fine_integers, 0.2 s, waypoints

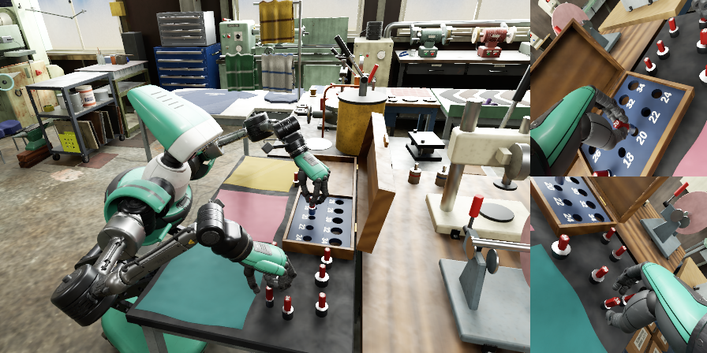R 546 -419 58, 0 0 -100, 92 39 0, 36, tips 15 21 124, 24 72 125, 7 72 125, -10 40 66, -21 39 59. L 625 -111 86, 2 -4 -100, -82 57 -4, 5, tips 14 -34 124, 24 -52 125, 6 -57 125, -10 -43 56, -22 -42 51. Base. Camera 643 -932 606, -16 87 -47, 99 16 -3
54611,-41879,5768,17292,26192,-34,3591,1533,2122,12405,2375,7200,12482,652,7227,12527,-962,4031,6586,-2135,3913,5931,62506,-11084,8612,-14538,27824,-760,526,1368,-3420,12400,2359,-5194,12495,566,-5697,12477,-998,-4324,5606,-2171,-4168,5084,0,0,0

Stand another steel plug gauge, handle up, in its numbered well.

54532,-42104,4771,17293,26185,-26,3582,1544,2112,12407,2372,7206,12480,648,7197,12524,-971,4028,6548,-2097,3901,5891,62495,-11062,7471,-14534,27805,-807,0,1484,-4733,11967,2185,-4683,12368,529,-4948,12130,-1010,-4350,5593,-2094,-4086,5162,-5,-1,0
